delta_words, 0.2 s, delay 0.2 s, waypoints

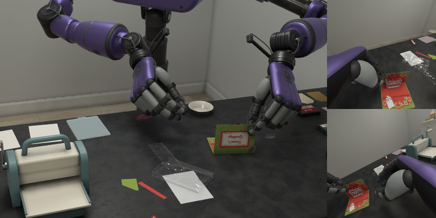R 101 762 1588, 74 57 -37, -40 -8 -91, 22, tips 26 58 218, 41 106 220, 11 105 220, -17 70 115, -38 68 104. L 343 778 1505, -48 86 -16, -32 0 95, 0, tips 26 -71 217, 29 -92 219, 11 -76 116, -17 -71 104, -37 -71 94. Camera 875, 2 43 90, 100 -6 0

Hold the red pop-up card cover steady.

R right 0 tipaway 0 open 1t500500501i500500500m500500500r500500500l501500500 L left 49 up 1 away 15 tipnear 1 cw 11 open 1t502484494i503516493m500498494r499498495l500499496
